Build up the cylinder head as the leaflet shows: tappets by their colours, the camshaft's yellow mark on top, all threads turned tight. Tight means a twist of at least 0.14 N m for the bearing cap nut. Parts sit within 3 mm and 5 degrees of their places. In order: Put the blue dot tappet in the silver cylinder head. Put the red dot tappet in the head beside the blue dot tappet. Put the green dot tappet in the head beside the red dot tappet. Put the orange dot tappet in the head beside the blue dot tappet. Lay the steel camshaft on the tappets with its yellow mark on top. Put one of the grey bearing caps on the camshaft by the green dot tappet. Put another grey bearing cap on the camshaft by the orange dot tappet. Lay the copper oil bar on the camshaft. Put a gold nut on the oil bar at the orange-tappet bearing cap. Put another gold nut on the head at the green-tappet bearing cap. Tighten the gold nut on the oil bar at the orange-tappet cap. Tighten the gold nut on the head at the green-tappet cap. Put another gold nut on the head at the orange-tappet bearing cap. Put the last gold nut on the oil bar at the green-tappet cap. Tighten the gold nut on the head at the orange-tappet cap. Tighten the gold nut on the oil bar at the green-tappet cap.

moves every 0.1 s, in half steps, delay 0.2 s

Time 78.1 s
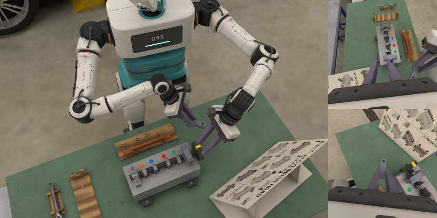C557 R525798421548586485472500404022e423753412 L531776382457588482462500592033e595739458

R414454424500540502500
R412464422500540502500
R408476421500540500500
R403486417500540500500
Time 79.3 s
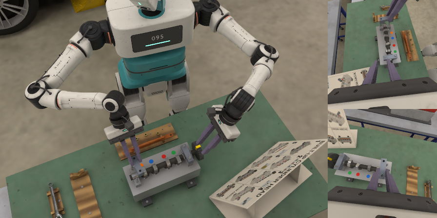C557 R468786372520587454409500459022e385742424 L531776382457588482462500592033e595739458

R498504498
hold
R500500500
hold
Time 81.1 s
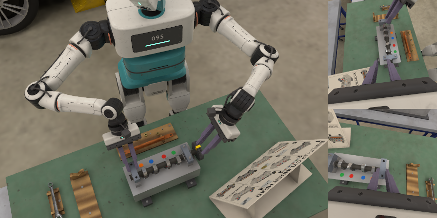C557 R466794370519587454407500463022e383745426 L531776382457588482462500592033e595739458

R502510502
R502510502
R502512500
R502512500
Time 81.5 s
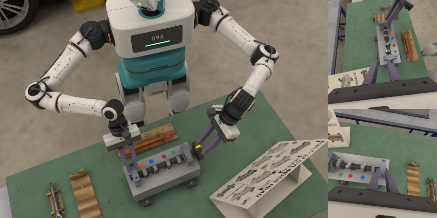C557 R466796370519586453407500463022e383746426 L531776382457588482462500592033e595739458

R502510500
R502508500
R502510502
R502510502
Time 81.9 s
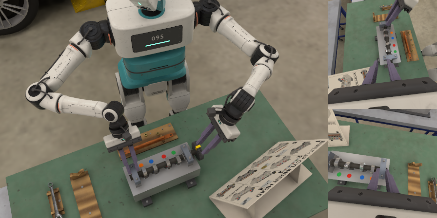C557 R466798370519587453407500463022e383747426 L531776382457588482462500592033e595739458

R502508502
hold
hold
hold
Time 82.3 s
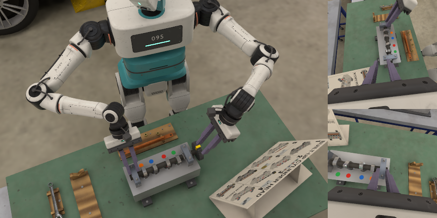C557 R466800370519586453407500463022e383748426 L531776382457588482462500592033e595739458

R502500500500500500510
R502500500500500500508
hold
hold
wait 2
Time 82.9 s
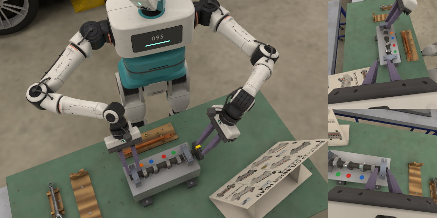C557 R467801370519586453407500463032e383748426 L531776382457588482462500592033e595739458

R496498502 L494502504
R496492506 L485508511
R495480510502498500500 L468518523
R491468517502492500500 L447528536
R488466521504482504500 L431534547
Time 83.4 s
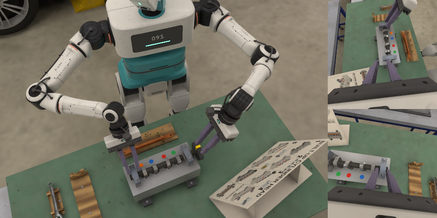C557 R466800371519586453407500463030e382748426 L530777383457588482462500592033e595739458

R480470524508470505500 L422540556
R476480526513458509492 L420548558
R468494526515446511500 L420558556
R464506525515440513500 L424566554
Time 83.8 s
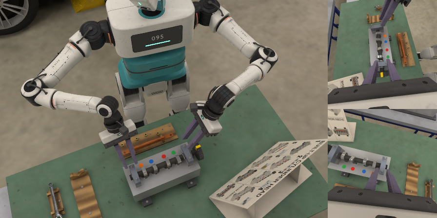C557 R463793375523588459413500451030e378744429 L516784393457588482461501592033e595744459

R462512525515440515500 L428576550
R462514525511440517500 L431580547
R460514525509438519500 L433584547
R458516525508438521500 L437578545
